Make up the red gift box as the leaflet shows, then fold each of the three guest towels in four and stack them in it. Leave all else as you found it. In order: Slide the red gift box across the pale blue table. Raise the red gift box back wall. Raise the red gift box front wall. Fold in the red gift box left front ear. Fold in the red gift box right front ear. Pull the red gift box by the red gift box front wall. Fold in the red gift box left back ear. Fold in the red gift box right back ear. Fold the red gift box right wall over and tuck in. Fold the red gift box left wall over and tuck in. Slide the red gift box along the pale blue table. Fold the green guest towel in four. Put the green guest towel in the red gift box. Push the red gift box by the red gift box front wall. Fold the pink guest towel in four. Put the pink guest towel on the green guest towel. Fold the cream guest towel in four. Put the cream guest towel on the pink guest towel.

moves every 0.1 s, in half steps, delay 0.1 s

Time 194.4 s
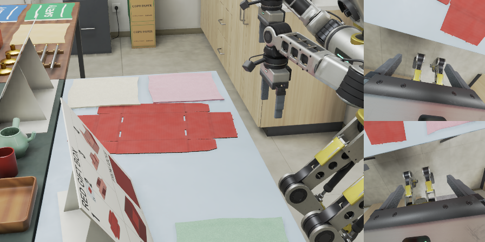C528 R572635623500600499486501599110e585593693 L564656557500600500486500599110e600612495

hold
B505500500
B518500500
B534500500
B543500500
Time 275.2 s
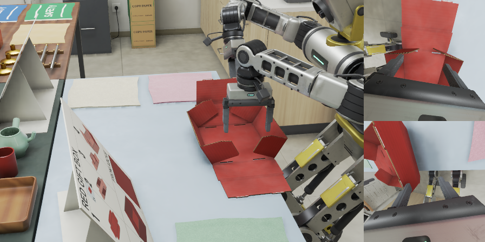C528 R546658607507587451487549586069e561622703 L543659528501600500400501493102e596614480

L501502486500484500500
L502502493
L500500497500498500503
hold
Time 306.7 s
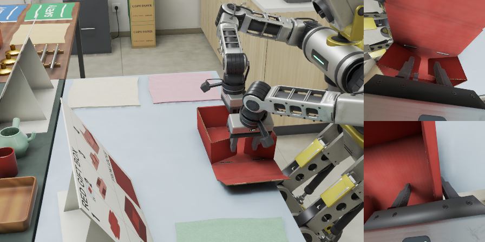C528 R539684576500600499485501599069e542616647 L542675535494591540401500487064e606617474

L494502531500500500516e481486511
L494500531e481490511
L494500531502500499512
L494500531
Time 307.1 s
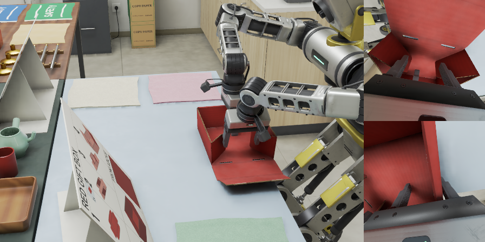C528 R539684576500600499485501599069e542616647 L541675541494591540401500487092e601614477

L496502527
L498502517
hold
hold
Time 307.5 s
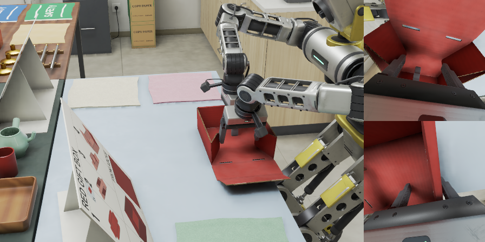C528 R539684576500600499485501599069e542616647 L541675545495591540401500487092e599613478

hold
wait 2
L497502497
hold
hold
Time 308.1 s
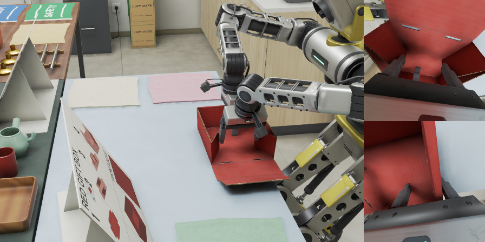C528 R539684576500600499485501599069e542616647 L540675545495591540401500487092e599613478

hold
L495502507500500500509
L493502516500500500518
L494502521
L496500517
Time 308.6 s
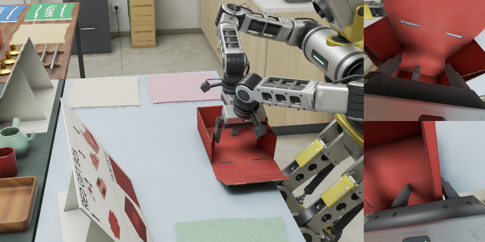C528 R539684576500600499485501599069e542616647 L540676548495591540401500486110e597613480

L498500510
hold
hold
L499500493500500500490
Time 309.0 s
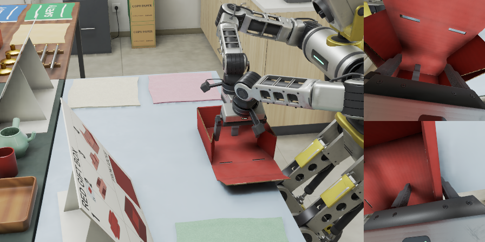C528 R539684576500600499485501599069e542616647 L539676549495591540401500487107e596612480

L501500486500500500490
L501500476500500500490
L503500469500500500490
L505498462500500500490
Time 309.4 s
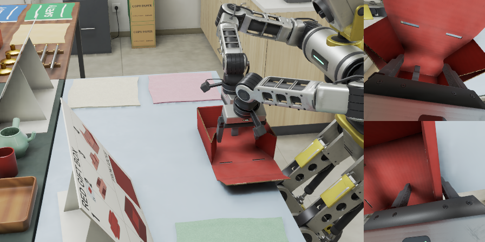C528 R539684576500600499485501599069e542616647 L540675545494591540401500487099e599614478

L505496459
L503494456e528502487
L504492455
L505490452500500500460
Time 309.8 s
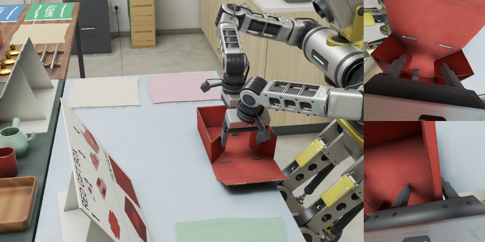C528 R539684576500600499485501599069e542616647 L542673534494591540401500487089e605615475

L505488449500500500460
L505486449500500500460
L506484451
L506478454
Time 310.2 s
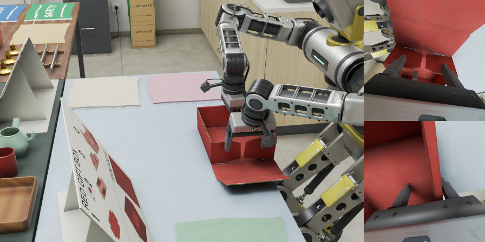C528 R539684576500600499485501599069e542616647 L543670525494591541401499487060e612618472

L504472458499500498478
L503468469
L501468479500500500491
L500478487
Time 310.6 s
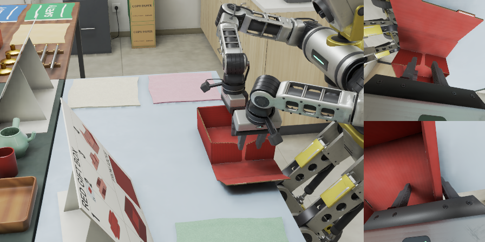C528 R539684576500600499485501599069e542616647 L544663518494591540401499487036e615618471

L499488493
hold
L499500498
hold
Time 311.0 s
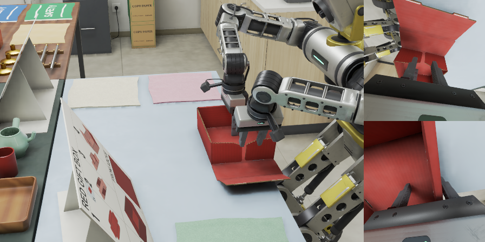C528 R539684576500600499485501599069e542616647 L544662517494591540401499487036e615618471

hold
L499502496501506502500
L500502490501512504496
L503504485501518507500
L503504482500522510500
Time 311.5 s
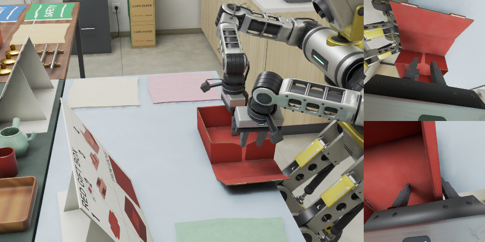C528 R539684576500600499485501599069e542616647 L544662515494591541400495497032e616619471

L503504479500524513500
L503504479500524513496e513504497
L503504479502524512500
L502504480502524512497
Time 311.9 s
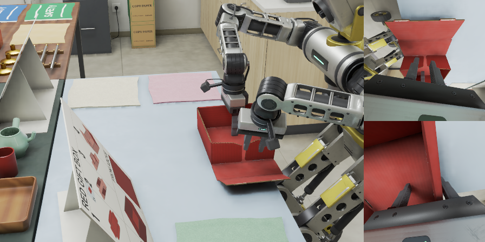C528 R539684576500600499485502599069e542616647 L545662511493590543402486513028e619621470

L503506479502524512500
L503504479499524511500
L503504479499524511500
L503504479502524512496
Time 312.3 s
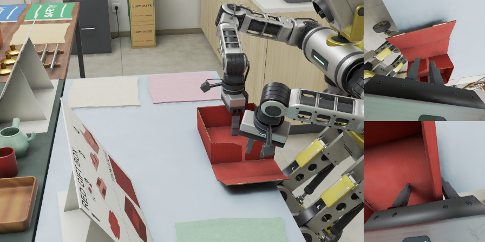C528 R539684576500600499485502599069e542616647 L546663506493589544407478531025e620623470

L503504479502524512500
L503504482502524512497
L503508482499524511500
L502510480499524511500
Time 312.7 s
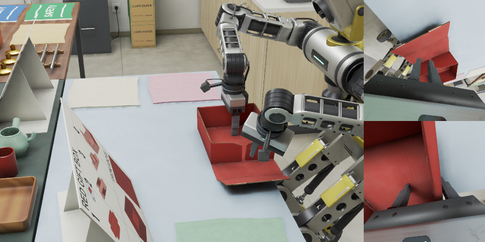C528 R539684576500600499485501599069e542616647 L547664502493588546417469547018e622624469

L502512483500524513500
L502512483500522513496
L502512483500522513500
L500512484497524513497
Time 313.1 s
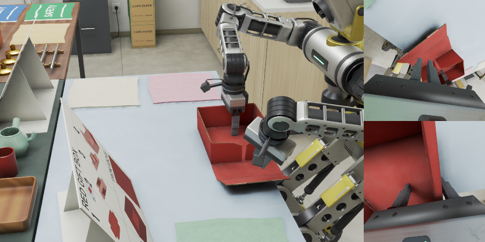C528 R539684576500600499485501599069e542616647 L548666498493588548432461562011e623626469

L500514484497524513500
L502512483500524513500
L502512483500522513500
L502512483499522511497
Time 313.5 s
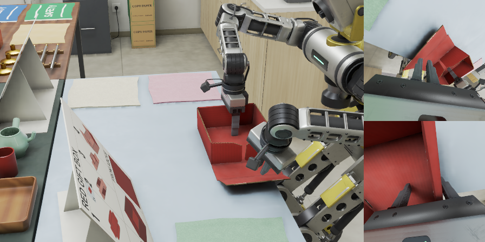C528 R539684576500600499485501599069e542616647 L548668495493587548446456572011e624627469

L500514484499524511500
L500514484499524514500
L503512485499524514500
L503512485500524513494
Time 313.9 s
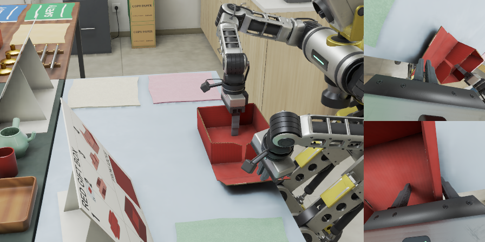C528 R539684576500600499485501599069e542616647 L549671492493587549465452580006e624628469

L502512483499522511500
L500512484499520511500
L500508490499514508500
hold
